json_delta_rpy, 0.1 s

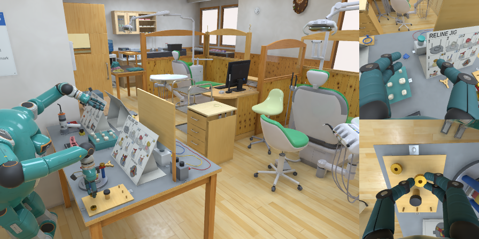R 418 -347 51, 1 0 -100, -33 95 -1, 17, tips 0 -17 145, 12 18 146, -12 16 147. L 484 215 314, 82 -5 -57, -3 -100 5, 73, tips 0 46 145, 12 -45 147, -12 -44 147. Base. Camera 549 -1422 801, 26 90 -35, 96 -28 -1

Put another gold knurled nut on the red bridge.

{"right": {"position": {"x": -3.5, "y": 12.8, "z": 19.3}, "rotation": {"roll": 0.0, "pitch": 0.0, "yaw": 6.4}, "grip": 0.01}}
